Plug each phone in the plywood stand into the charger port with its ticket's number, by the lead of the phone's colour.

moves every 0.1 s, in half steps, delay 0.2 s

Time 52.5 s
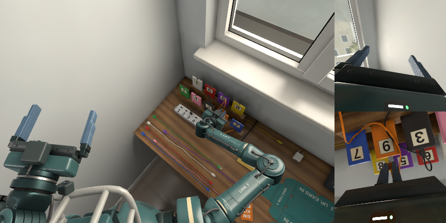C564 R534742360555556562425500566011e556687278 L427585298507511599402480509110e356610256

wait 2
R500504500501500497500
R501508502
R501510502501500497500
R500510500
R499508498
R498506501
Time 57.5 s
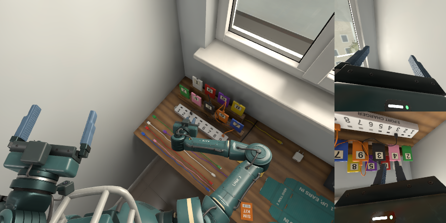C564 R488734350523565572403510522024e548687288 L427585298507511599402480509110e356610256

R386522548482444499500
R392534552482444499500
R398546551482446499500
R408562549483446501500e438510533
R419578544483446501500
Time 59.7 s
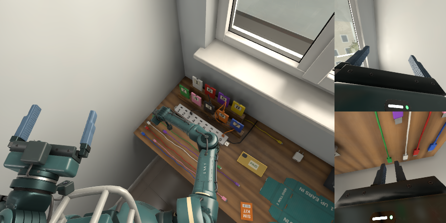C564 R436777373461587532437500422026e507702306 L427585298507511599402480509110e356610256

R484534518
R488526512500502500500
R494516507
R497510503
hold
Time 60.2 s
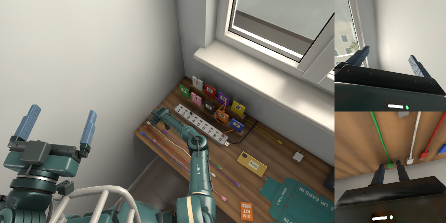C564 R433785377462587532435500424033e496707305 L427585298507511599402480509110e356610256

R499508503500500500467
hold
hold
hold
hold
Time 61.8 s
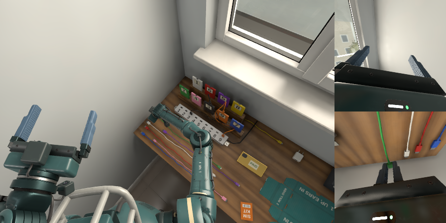C564 R434773376470590531442508419015e500699309 L428585298507511599402480509110e356610256

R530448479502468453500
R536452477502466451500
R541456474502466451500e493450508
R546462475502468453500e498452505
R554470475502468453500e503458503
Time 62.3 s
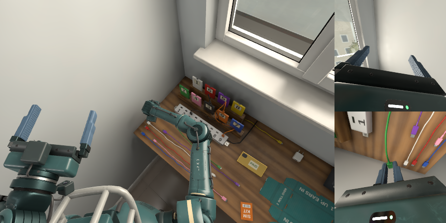C564 R442760371501596529477528407015e499686312 L427585298507511599402480509110e356610256

R560480477502466453500e509468500
R563490484502466453500e507472501
R565500492504468452500
R563506504504468452500
R563514513502466453500
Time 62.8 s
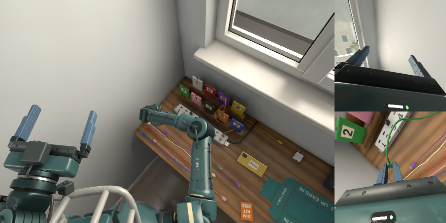C564 R458753365532587537520532407015e500675312 L427585298507511599402480509110e356610256

R558520522503466454500
R553522529503468454500e496532500
R548524533505468454500e499550498
R544528533504468456500e505556496
R537530533502474462500e504552494
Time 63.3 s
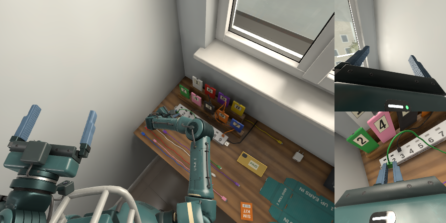C564 R473758371553567553559516421015e499677313 L427585298507511599402480509110e356610256

R532532531502480471500e499546494
R527528529501488484500e503538492
R524528524
R516522515
R506512508
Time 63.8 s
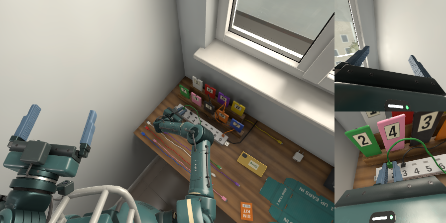C564 R483765379558551564575499434015e499690311 L427585298507511599402480509110e356610256

hold
hold
hold
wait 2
R501504502503500497500
R501508502503498497500e499516498
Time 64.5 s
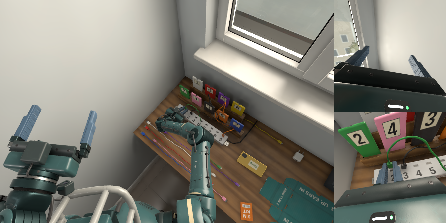C564 R484768381557551564575499434015e499693310 L427585298507511599402480509110e356610256

R500512500501498497500e503520497
R500510500e502518495
R500508500
R500510500
R500510500
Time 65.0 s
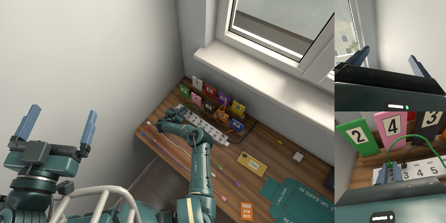C564 R484770381558549565575498434015e499696310 L428585298507511599402480509110e356610256

R498508501
R499506498
R502508499
R502514499499500503500
R500516500497500503500
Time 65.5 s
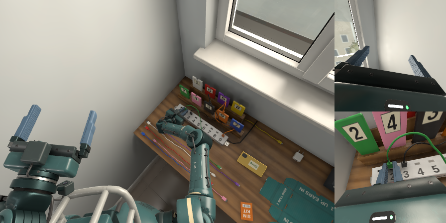C564 R484772381558549565575499434015e498698309 L427585298507511599402480509110e356610256

R500516500496500502500
hold
hold
hold
R502522499
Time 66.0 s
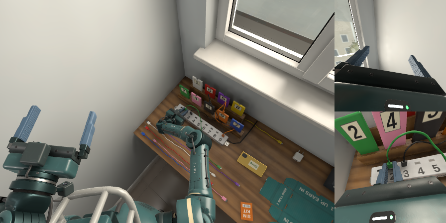C564 R484773381558549565575499434015e498699309 L427585297507510599402480509110e356610256

R502528499495500504500
R503536501494500505500
R503540501492498506500
R503536501492498506500
hold
R502526499494498505500
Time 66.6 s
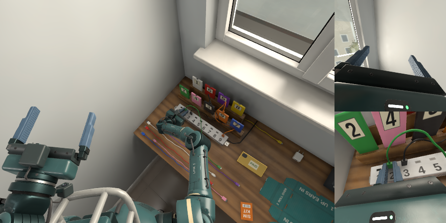C564 R484774381558549565575499434015e497700308 L427585297507510599402480509110e356610256

R502518499496498502500
R502510499498498501500
R500502500498500501500
R500500500498500501500
R500498500
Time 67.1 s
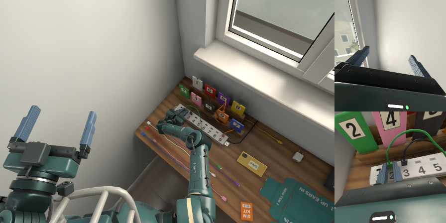C564 R484774381558548566575499434015e498700308 L427585298507511599402480509110e356610256

hold
R500498500499500498500
hold
hold
R500498500500500500510
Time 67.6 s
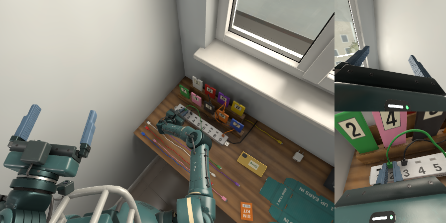C564 R484774381558549565575499434015e498699309 L427585298507511599402480509110e356610256

R500498500500500500509
hold
hold
R497498495
R491492489
R483480477
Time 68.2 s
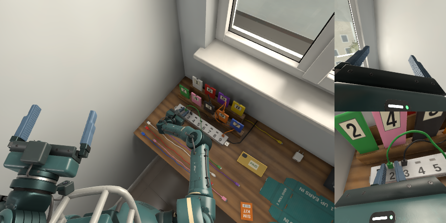C564 R484773381558549565575499434024e498699309 L427585298507511599402480509110e356610256

R472464464
R471450452498508505500
R475436446498518514500e518458510
R486426436495528522500e532450507
R500420428494538529500
